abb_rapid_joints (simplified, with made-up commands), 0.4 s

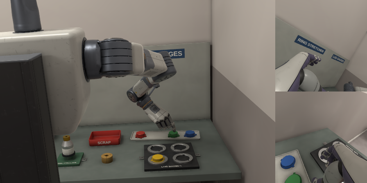R joints 74 28 -112 54 -109 96 8, 586 -401 82, 24 -36 -90, -83 -56 1, 37, tips 15 11 124, 15 83 126, 6 44 74, -10 40 66, -21 39 59. L joints 24 18 -12 94 90 -43 10, 617 67 346, 5 -98 -20, -94 2 -34, 96, tips 15 12 123, 21 -106 124, 4 -106 125, -13 -107 122, -28 -104 102. Torso joints 808. Base. Camera -833 -310 654, 96 3 -26, 1 -100 -6
T_ROB_R: MoveAbsJ [74.1,27.9,-111.5,53.7,-109.3,95.8,7.6], v10, fine, tool0;
T_ROB_R: g_MoveTo 37.4;
T_ROB_R: Set_thumb [15.2,10.9,124.1];
T_ROB_R: Set_index [15.2,83.0,125.7];
T_ROB_R: Set_middle [6.1,43.5,74.1];
T_ROB_R: Set_ring [-9.6,39.8,66.2];
T_ROB_R: Set_little [-21.2,38.5,59.2];
T_ROB_L: MoveAbsJ [24.5,18.1,-11.8,94.2,89.8,-43.5,10.0], v10, fine, tool0;
T_ROB_L: g_MoveTo 96.0;
T_ROB_L: Set_thumb [15.0,12.0,123.1];
T_ROB_L: Set_index [21.1,-105.6,124.2];
T_ROB_L: Set_middle [4.0,-106.2,125.3];
T_ROB_L: Set_ring [-12.6,-106.9,121.5];
T_ROB_L: Set_little [-28.1,-104.4,102.2];
Set_torso [807.5];
Set_base [0.0,0.0,0.0];

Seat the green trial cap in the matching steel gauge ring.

T_ROB_R: MoveAbsJ [72.1,23.4,-115.4,41.3,-117.5,79.4,-12.7], v200, fine, tool0;
T_ROB_R: g_MoveTo 37.9;
T_ROB_R: Set_thumb [15.2,11.0,124.1];
T_ROB_R: Set_index [15.2,83.6,125.6];
T_ROB_R: Set_middle [6.1,43.5,74.2];
T_ROB_R: Set_ring [-9.6,39.9,65.8];
T_ROB_R: Set_little [-21.0,38.6,59.1];
T_ROB_L: MoveAbsJ [24.4,18.1,-11.8,94.3,89.8,-43.5,10.0], v10, fine, tool0;
